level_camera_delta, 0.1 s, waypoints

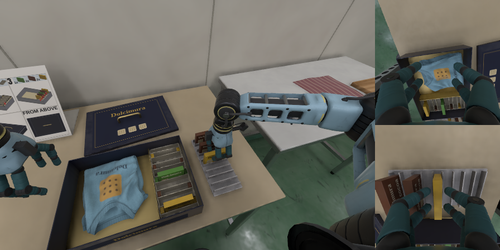R 107 487 329, 0 100 0, 29 0 -96, 25, tips 18 -20 131, 19 21 131, -19 20 131, -19 -20 131. L -355 362 175, 0 100 0, -13 0 99, 59, tips 18 38 131, 19 -38 131, -19 -38 131, -19 38 131. Base. Head -17 46. Camera 554, 0 72 69, 100 0 0

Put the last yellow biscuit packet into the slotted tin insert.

R500501500499498501491t500505500i500495500m500496500r500505500 L499500500500500500499t500500500i500500500m500500500r500500500 B500500500
